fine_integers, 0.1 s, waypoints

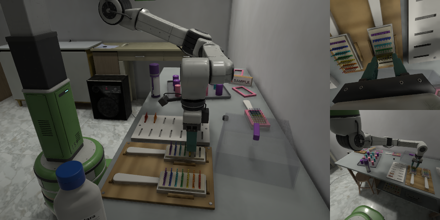R 673 -410 912, 0 0 -100, 0 100 0, 42. Base. Camera 690 -987 1314, -15 88 -45, 99 15 -3
67310,-40985,91177,-36,-31405,60,4168,0,0,0

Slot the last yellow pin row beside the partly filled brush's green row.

67327,-40990,90739,-4,-31393,-45,3868,-23,-41,0
